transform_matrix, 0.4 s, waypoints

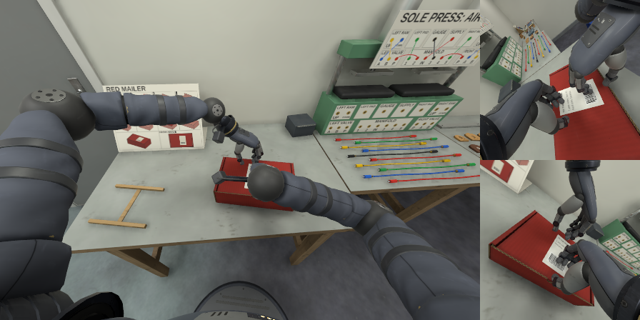R 441 -13 96, 6 -1 -100, 100 -2 6, 27, tips 16 30 122, 21 70 125, 4 73 125, -13 74 121, -28 76 109. L 538 19 117, -6 -3 -100, -15 99 -2, 27, tips 15 -26 124, 21 -68 125, 4 -68 125, -12 -69 121, -27 -71 109. Base. Head 6 46. Camera 131 8 544, 69 7 -72, 10 -99 0
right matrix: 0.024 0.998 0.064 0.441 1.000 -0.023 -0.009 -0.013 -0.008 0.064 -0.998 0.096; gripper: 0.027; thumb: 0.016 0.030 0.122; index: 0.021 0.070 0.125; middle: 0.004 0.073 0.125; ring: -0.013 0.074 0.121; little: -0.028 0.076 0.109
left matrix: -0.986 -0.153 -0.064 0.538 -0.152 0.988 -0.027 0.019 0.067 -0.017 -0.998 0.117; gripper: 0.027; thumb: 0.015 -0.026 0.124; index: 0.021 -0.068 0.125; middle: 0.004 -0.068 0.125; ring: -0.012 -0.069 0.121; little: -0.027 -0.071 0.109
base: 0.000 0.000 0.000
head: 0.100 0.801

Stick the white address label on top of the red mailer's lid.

right matrix: 0.024 1.000 0.007 0.467 1.000 -0.024 -0.006 -0.013 -0.006 0.007 -1.000 0.104; gripper: 0.029; thumb: 0.015 0.025 0.125; index: 0.021 0.069 0.125; middle: 0.004 0.069 0.126; ring: -0.013 0.070 0.121; little: -0.028 0.072 0.109
left matrix: -0.986 -0.153 -0.068 0.520 -0.151 0.988 -0.027 0.115 0.071 -0.017 -0.997 0.147; gripper: 0.028; thumb: 0.015 -0.025 0.124
